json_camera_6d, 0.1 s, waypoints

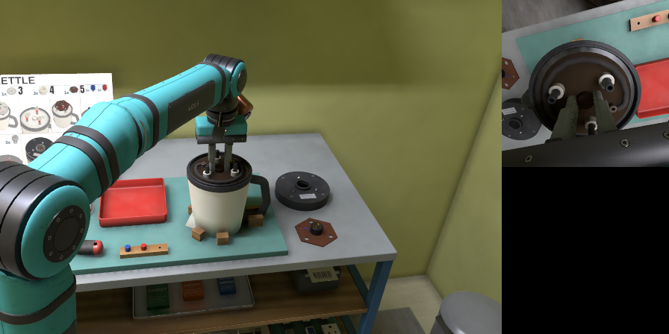R -74 -4 1134, -7 84 54, -98 6 -21, 23. Base. Camera 811, 7 -84 -54
{"arm": {"position": [-0.074, -0.004, 1.134], "rotation": [0.204, 0.545, -0.813, -0.976, 0.055, -0.209], "gripper": 0.023}, "base": [0.000, 0.000, 0.000]}

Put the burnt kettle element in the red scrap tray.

{"arm": {"position": [-0.072, -0.032, 1.117], "rotation": [0.209, 0.544, -0.813, -0.976, 0.059, -0.212], "gripper": 0.000}, "base": [0.000, 0.000, 0.000]}
